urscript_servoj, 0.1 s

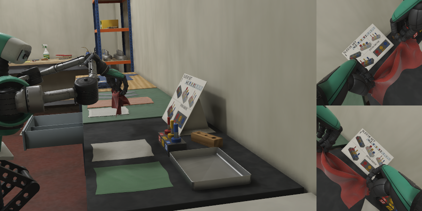R joints 104 15 -73 84 43 -93 69, 640 11 224, 19 -2 -98, 97 -14 19, 0, tips 20 55 117, 22 67 126, 5 43 121, -13 51 122, -28 54 109. L joints 108 45 -79 75 91 -58 -2, 694 188 219, 14 -9 -99, -84 52 -17, 0, tips 17 -34 124, 21 -48 125, 3 -46 125, -12 -47 122, -28 -49 109. Torso joints 172. Base. Camera -170 -1778 526, 49 85 -19, 86 -50 -5
servoj([1.8082, 0.2531, -1.2678, 1.4608, 0.7468, -1.6169, 1.1996]) # right
rq_move(255) # right
set_thumb([0.020, 0.055, 0.117]) # right
set_index([0.022, 0.067, 0.126]) # right
set_middle([0.005, 0.043, 0.121]) # right
set_ring([-0.013, 0.051, 0.122]) # right
set_little([-0.028, 0.054, 0.109]) # right
servoj([1.8775, 0.7818, -1.3764, 1.3030, 1.5912, -1.0187, -0.0361]) # left
rq_move(255) # left
set_thumb([0.017, -0.034, 0.124]) # left
set_index([0.021, -0.048, 0.125]) # left
set_middle([0.003, -0.046, 0.125]) # left
set_ring([-0.012, -0.047, 0.122]) # left
set_little([-0.028, -0.049, 0.109]) # left
set_torso([0.172])
set_base([0.000, 0.000, 0.0000])

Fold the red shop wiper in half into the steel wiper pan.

servoj([1.7809, 0.3573, -1.2479, 1.4831, 0.7361, -1.4737, 1.0842]) # right
rq_move(254) # right
set_thumb([0.020, 0.073, 0.106]) # right
set_index([0.020, 0.042, 0.117]) # right
set_middle([0.005, 0.040, 0.119]) # right
servoj([1.8929, 0.7502, -1.3966, 1.3319, 1.4919, -0.9728, 0.1058]) # left
set_thumb([0.021, -0.073, 0.105]) # left
set_index([0.018, -0.026, 0.113]) # left
set_middle([0.005, -0.036, 0.119]) # left
set_base([0.000, 0.000, 0.0002])
